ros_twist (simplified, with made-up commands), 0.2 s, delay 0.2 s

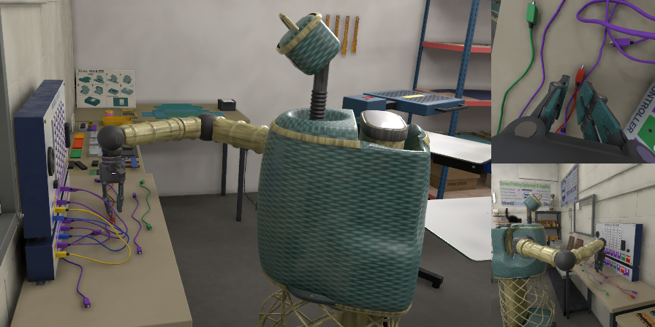R 696 -87 47, -6 10 -99, 87 49 0, 24. Base. Camera 46 1353 694, 14 -95 -30, -99 -16 5

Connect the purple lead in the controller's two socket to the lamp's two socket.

twist: {linear: {x: 0.009, y: 0.004, z: -0.060}, angular: {x: -0.01, y: -0.04, z: -0.04}}
gripper: {position: 0.024}
cmd_vel: {linear: {x: 0.000, y: 0.000}, angular: {z: 0.00}}
